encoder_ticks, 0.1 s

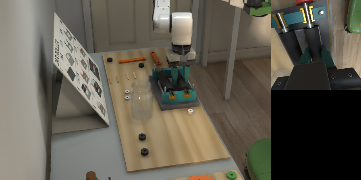R joints 46 94 -101 127 -93 80 -14, 635 78 61, 0 -1 -100, -100 -9 0, 31. Torso joints 330. Base. Camera 884 1283 796, -6 -84 -54, -100 8 -3
2576,3115,902,3498,985,2954,1889,31,330,0,0,2048

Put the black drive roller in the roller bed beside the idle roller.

2574,3116,901,3497,984,2955,1890,46,330,0,0,2048
